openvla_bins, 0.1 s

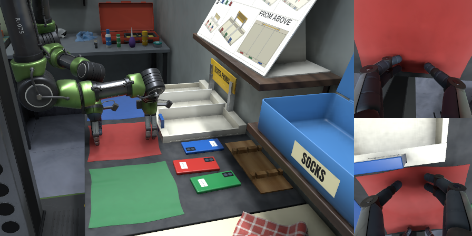R -106 52 1171, -3 89 45, 23 45 -87, 46, tips 0 -32 145, 12 31 146, -12 31 147. L -294 68 1128, -4 87 49, 23 49 -84, 46, tips 0 32 145, 12 -31 147, -12 -31 147. Base. Camera 625, 3 -88 -47

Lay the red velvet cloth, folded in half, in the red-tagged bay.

128 129 128 128 128 128 92 128 128 128 128 128 128 128 128 128 128 129 128 128 128 128 94 128 128 128 128 128 128 128 128 128 128 128 128
